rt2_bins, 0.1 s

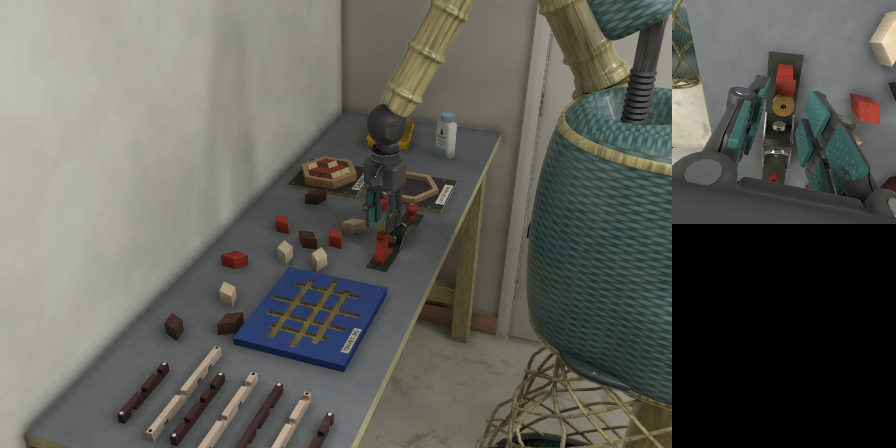R 531 -7 114, 1 0 -100, 99 -14 1, 38. Base. Camera -29 1342 957, 39 -77 -51, -90 -45 -1

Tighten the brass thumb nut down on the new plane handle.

0 127 128 144 128 128 128 169 128 128 128
